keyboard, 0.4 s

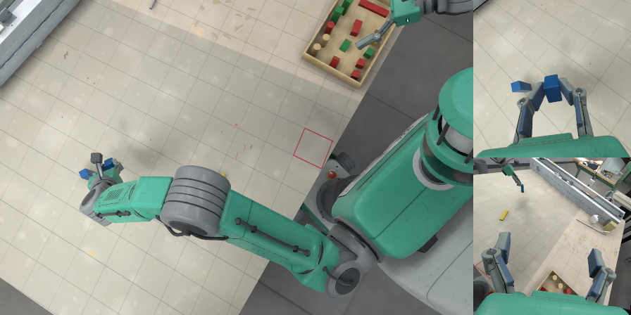R 272 729 461, -87 49 1, -3 -8 100, 116. L -368 990 154, -24 79 56, 92 0 40, 25. Base. Camera 1120, 0 98 18, 100 0 0

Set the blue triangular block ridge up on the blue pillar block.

R> a1 L> a38 f5 s38 q4 x25
